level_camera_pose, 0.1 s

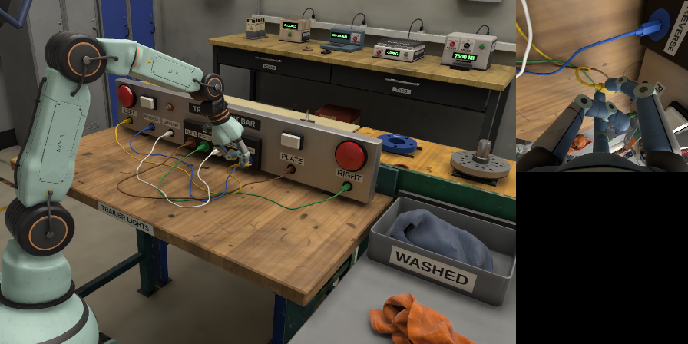R -29 538 1220, 39 92 11, 88 -40 25, 19, tips 0 28 99, 15 5 144, -9 1 141. Base. Camera 1485, 2 42 91, 100 -4 0
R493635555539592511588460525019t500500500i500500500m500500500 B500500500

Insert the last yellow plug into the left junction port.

R485634563534592521579460548004i486496493m514499492
